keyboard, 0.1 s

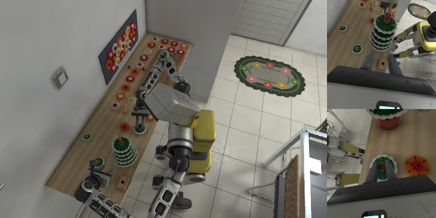R -119 1237 712, -6 70 -71, -100 -1 7, 22. L -241 1034 356, 20 71 68, 96 0 -29, 37. Base. Camera 1288, 2 82 57, 100 -3 0

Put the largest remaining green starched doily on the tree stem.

R> a2 r22 s8 e1 x1
